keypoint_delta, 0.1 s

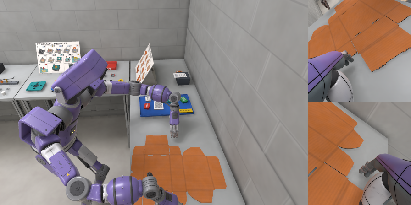R 66 1038 484, -12 99 0, 99 12 1, 96, tips 15 -12 123, 24 105 124, 6 106 125, -10 40 66. L 127 1043 1038, 0 97 22, -1 -22 97, 96, tips 15 36 106, 21 -129 107, 4 -131 108, -13 -131 105. Base. Camera 1093, 0 62 78, 100 0 0

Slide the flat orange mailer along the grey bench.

R498524502500500501500500500t500500500i500500500m500500500r500500500 L499524499501500499501499499t499500500m500501501r500501500 B500500500
